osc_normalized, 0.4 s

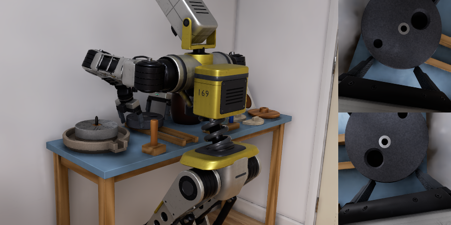R 522 -238 52, -3 24 -97, 99 14 0, 110. L 497 -65 51, 4 -31 -95, -99 -14 0, 110. Base. Camera -882 1024 527, 70 -67 -23, -69 -72 2

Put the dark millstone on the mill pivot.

[-0.017, 0.120, -0.002, 0.052, 0.002, 0.028, -0.99, -0.006, -0.105, 0.010, -0.056, -0.007, -0.008, -1.00, 0.000, 0.000, 0.000]
